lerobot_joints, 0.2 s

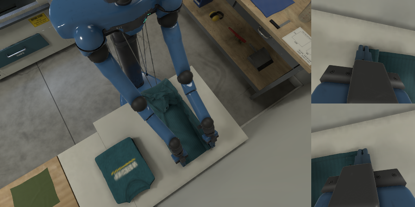R joints -12 48 35 -11 -44 16, 816 -94 23, 64 0 -77, 1 -100 1, 4. L joints -6 46 40 -5 -46 9, 819 149 23, 64 0 -76, 0 -100 1, 4. Torso joints 638. Base. Camera 680 -230 1243, -26 16 -95, 52 85 0
{"right_j1.pos": -11.6, "right_j2.pos": 48.1, "right_j3.pos": 35.2, "right_j4.pos": -10.9, "right_j5.pos": -44.4, "right_j6.pos": 16.2, "right_grip.pos": 4, "left_j1.pos": -6.3, "left_j2.pos": 45.9, "left_j3.pos": 39.5, "left_j4.pos": -5.5, "left_j5.pos": -45.6, "left_j6.pos": 9.1, "left_grip.pos": 4, "t1.pos": 638.0, "forward.pos": 0.0, "left.pos": 0.0, "turn_left.pos": 0.0}

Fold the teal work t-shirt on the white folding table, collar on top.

{"right_j1.pos": -11.7, "right_j2.pos": 47.4, "right_j3.pos": 37.8, "right_j4.pos": -10.5, "right_j5.pos": -46.5, "right_j6.pos": 15.7, "right_grip.pos": 0, "left_j1.pos": -6.4, "left_j2.pos": 45.0, "left_j3.pos": 42.3, "left_j4.pos": -5.9, "left_j5.pos": -47.2, "left_j6.pos": 9.1, "left_grip.pos": 0, "t1.pos": 637.8, "forward.pos": 0.1, "left.pos": 0.0, "turn_left.pos": 0.0}
